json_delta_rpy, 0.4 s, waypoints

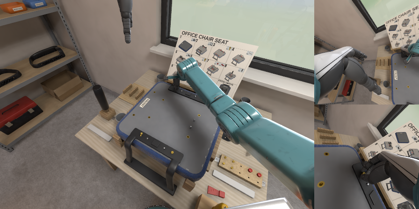R 678 -199 239, 0 0 -100, 99 -17 0, 4, tips 15 37 124, 24 57 126, 6 55 124. L 561 14 590, 0 0 -100, -100 0 0, 96, tips 15 12 123, 23 -106 124, 6 -106 125. Base. Camera 120 -11 745, 66 -9 -75, -14 -99 0

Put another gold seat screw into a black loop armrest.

{"right": {"grip": 0.13, "thumb": {"thumb_x": 0.0, "thumb_y": -3.2, "thumb_z": 0.0}, "index": {"index_x": 0.0, "index_y": 5.0, "index_z": 0.0}, "middle": {"middle_x": 0.0, "middle_y": 4.9, "middle_z": 0.0}}, "left": {"thumb": {"thumb_x": 0.0, "thumb_y": -0.1, "thumb_z": 0.0}, "index": {"index_x": -0.6, "index_y": -0.1, "index_z": -0.1}, "middle": {"middle_x": 0.1, "middle_y": 0.0, "middle_z": 0.0}}}
